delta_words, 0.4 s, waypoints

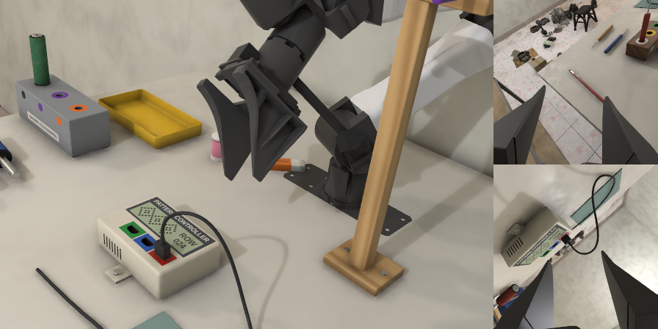R 25 314 536, -49 57 -66, 46 -48 -75, 64. L 473 312 30, -91 39 -11, 7 43 90, 75. Camera 434, 4 50 87, 100 -8 0

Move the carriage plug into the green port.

R left 29 down 7 near 17 tipaway 17 ccw 8 tipright 4 close 14
